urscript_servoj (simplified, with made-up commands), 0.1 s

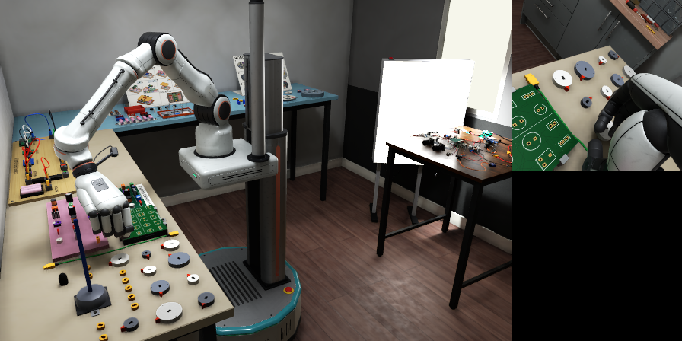R joints -29 39 88 -116 -66 89, 522 411 893, 0 0 -100, -35 94 0, 3, tips 24 49 154, 26 84 156, 8 62 106, -14 57 94, -30 55 85. Torso joints 529. Base. Camera 621 1492 1516, -41 -82 -39, -89 45 -2
servoj([-0.5050, 0.6742, 1.5424, -2.0288, -1.1560, 1.5574])
rq_move(250)
set_thumb([0.024, 0.049, 0.154])
set_index([0.026, 0.084, 0.156])
set_middle([0.008, 0.062, 0.106])
set_ring([-0.014, 0.057, 0.094])
set_little([-0.030, 0.055, 0.085])
set_torso([0.529])
set_base([0.000, 0.000, 0.0000])

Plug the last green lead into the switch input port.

servoj([-0.5060, 0.6868, 1.5441, -2.0258, -1.1433, 1.5418])
rq_move(249)
set_thumb([0.024, 0.049, 0.155])
set_index([0.025, 0.085, 0.156])
set_little([-0.030, 0.055, 0.084])
set_base([0.000, 0.000, 0.0002])
